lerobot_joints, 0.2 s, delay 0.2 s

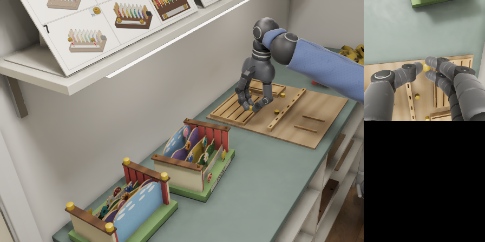R joints 16 21 46 85 20 -103 -16, 570 -879 940, 12 -8 -99, 59 -79 13, 3, tips 0 -14 176, 15 10 177, -15 12 178. Torso joints 944. Base. Camera 970 212 1595, -12 -84 -52, -98 19 -7
{"j1.pos": 15.8, "j2.pos": 21.0, "j3.pos": 45.9, "j4.pos": 84.7, "j5.pos": 20.4, "j6.pos": -103.2, "j7.pos": -15.7, "grip.pos": 2, "thumb_x.pos": 0.0, "thumb_y.pos": -14.1, "thumb_z.pos": 176.0, "index_x.pos": 15.2, "index_y.pos": 10.3, "index_z.pos": 177.1, "middle_x.pos": -15.2, "middle_y.pos": 12.4, "middle_z.pos": 178.4, "t1.pos": 944.0, "forward.pos": 0.0, "left.pos": 0.0, "turn_left.pos": 0.0}

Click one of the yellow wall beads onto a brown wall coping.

{"j1.pos": 18.3, "j2.pos": 17.5, "j3.pos": 45.8, "j4.pos": 89.0, "j5.pos": 6.5, "j6.pos": -103.5, "j7.pos": -35.3, "grip.pos": 0, "thumb_x.pos": 0.0, "thumb_y.pos": -3.1, "thumb_z.pos": 170.9, "index_x.pos": 15.2, "index_y.pos": 3.5, "index_z.pos": 174.3, "middle_x.pos": -15.2, "middle_y.pos": 1.9, "middle_z.pos": 174.5, "t1.pos": 944.0, "forward.pos": 0.0, "left.pos": 0.0, "turn_left.pos": 0.0}
